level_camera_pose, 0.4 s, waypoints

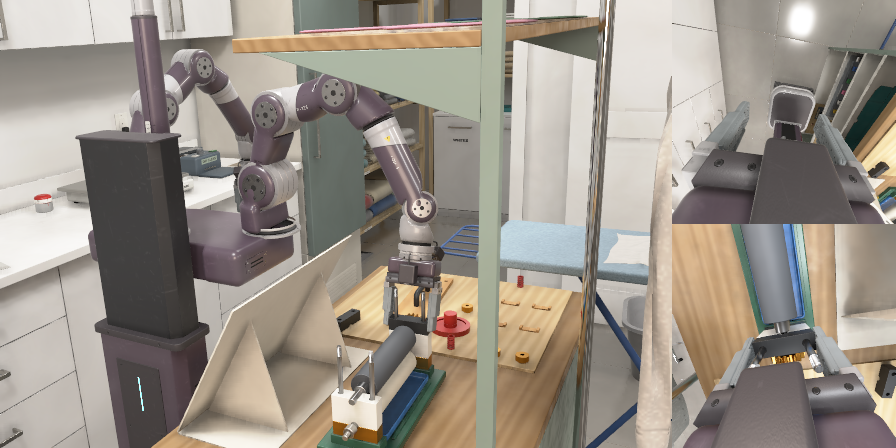R 119 565 1211, -13 96 -24, -90 -1 44, 79. L -263 515 1926, 0 100 0, 88 0 -48, 94. Base. Camera 693, -1 28 96, 100 5 0
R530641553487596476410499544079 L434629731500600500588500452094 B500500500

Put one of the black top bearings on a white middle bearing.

R530642553487596476410499544090
